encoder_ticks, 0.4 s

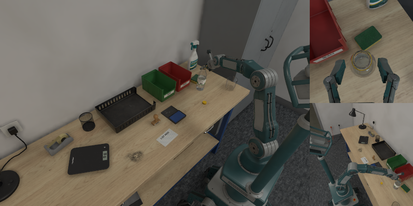R joints 27 21 89 0 25 -1, 606 -297 203, 63 -32 -71, -45 -89 0, 50. Base. Camera 10 858 996, 51 -53 -68, -72 -69 0
2355,2288,3060,2053,2334,2041,50,0,0,2048

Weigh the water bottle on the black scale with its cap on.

2355,2306,3041,2054,2334,2041,50,0,0,2048
